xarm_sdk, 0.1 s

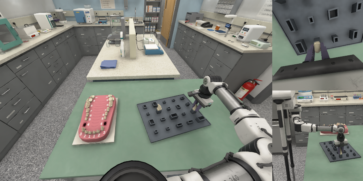R 665 -431 57, 1 0 -100, 98 20 0, 20. Base. Head -3 42. Camera 253 -5 608, 74 -5 -67, -6 -100 0
arm.set_servo_cartesian([665.1, -431.1, 56.9, 179.7, 0.2, 101.7])
arm.set_gripper_position(153)
base.move(0.0, 0.0, 0.0)
head.move(-3.5, 42.0)

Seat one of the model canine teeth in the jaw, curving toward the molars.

arm.set_servo_cartesian([665.1, -431.1, 65.8, 179.7, 0.2, 101.7])
arm.set_gripper_position(0)
head.move(-3.4, 42.0)
